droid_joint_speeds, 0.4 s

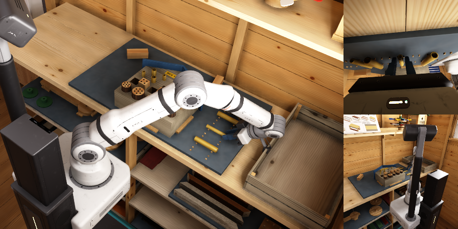R joints 48 48 76 28 92 33, 490 -327 916, -1 70 -71, -100 -1 0, 23. Torso joints 441. Base. Camera -523 -658 2049, 60 36 -71, 58 -81 9

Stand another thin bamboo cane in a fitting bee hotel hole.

[0.00, 0.01, 0.00, 0.00, 0.00, 0.00, 1.00, 0.000, 0.000, 0.000, 0.000]
